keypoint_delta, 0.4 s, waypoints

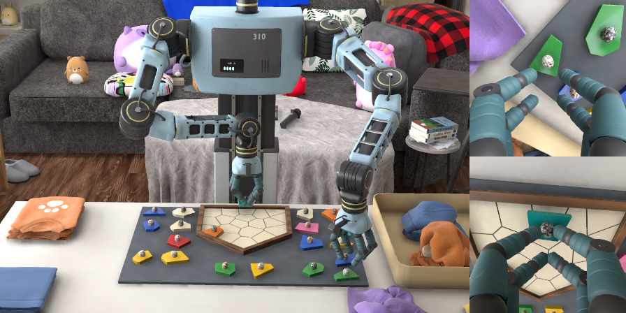R 36 888 1802, 1 100 -7, 100 0 6, 11, tips 19 -14 130, 19 13 131, -19 6 128, -19 -6 128. L 294 891 1495, 5 100 5, -70 0 71, 24, tips 19 20 131, 19 -20 131, -19 -20 131, -19 20 131. Base. Camera 1755, 0 39 92, 100 0 0

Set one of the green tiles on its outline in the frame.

R500518498513500502491500502t500509496i500484493m500492496r500508496 L498520498498499504504499497t500501500i500500500m500500500r500499499 B500500500
